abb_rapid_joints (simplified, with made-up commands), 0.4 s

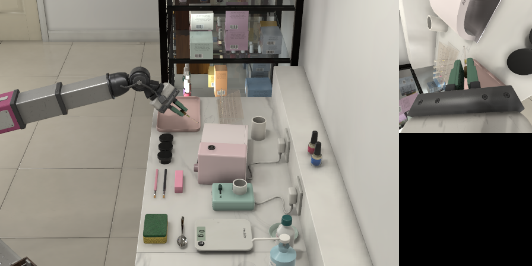R joints -51 102 130 144 -11 -53 -109, 544 712 106, 59 49 -64, -6 -76 -64, 10. Camera 1889 -554 1145, -60 61 -52, 71 70 0
MoveAbsJ [-51.4,102.4,129.8,144.3,-11.2,-53.3,-108.7], v10, fine, tool0;
g_MoveTo 10.3;

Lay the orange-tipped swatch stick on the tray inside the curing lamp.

MoveAbsJ [-46.0,99.3,111.1,125.2,-12.4,-41.2,-153.5], v300, fine, tool0;
g_MoveTo 9.0;
